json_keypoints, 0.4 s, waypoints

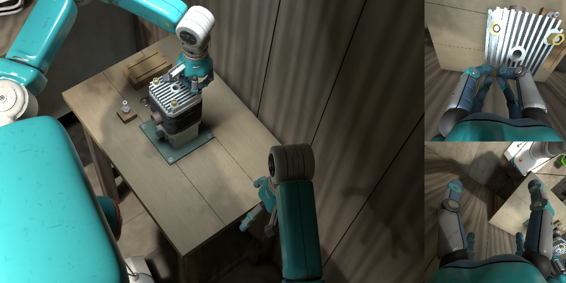R 454 -160 318, 0 0 -100, -1 100 0, 126, tips 0 -73 123, 72 0 123, 0 72 123, -72 0 123. L 471 253 237, 0 -1 -100, -90 44 0, 11, tips 0 12 122, 12 0 123, 0 -13 123, -12 0 123. Base. Camera 94 -497 1399, 26 43 -86, 89 -45 4
{"right": {"points": [454.2, -159.8, 437.8, 454.2, -232.9, 317.8, 453.4, -86.8, 317.8], "thumb": [0.0, -72.6, 123.2], "index": [72.4, 0.0, 123.3], "middle": [0.0, 72.4, 123.3], "ring": [-72.4, 0.0, 123.3]}, "left": {"points": [471.3, 254.1, 357.1, 457.1, 260.1, 237.0, 485.3, 246.4, 237.1], "thumb": [0.0, 11.9, 121.8], "index": [12.1, 0.0, 123.4], "middle": [0.0, -12.8, 123.0], "ring": [-12.3, 0.0, 123.2]}, "base": [0.0, 0.0, 0.000]}

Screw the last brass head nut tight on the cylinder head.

{"right": {"points": [454.0, -159.3, 437.7, 453.9, -232.3, 317.7, 453.9, -86.2, 317.7], "middle": [0.0, 72.3, 123.3]}, "left": {"points": [463.9, 260.1, 400.8, 440.1, 262.0, 280.7, 488.3, 256.3, 280.8], "thumb": [0.0, 23.1, 123.0], "index": [23.8, 0.0, 123.0], "middle": [0.0, -23.6, 122.6], "ring": [-23.1, 0.0, 122.8]}, "base": [-0.4, 0.0, 0.000]}
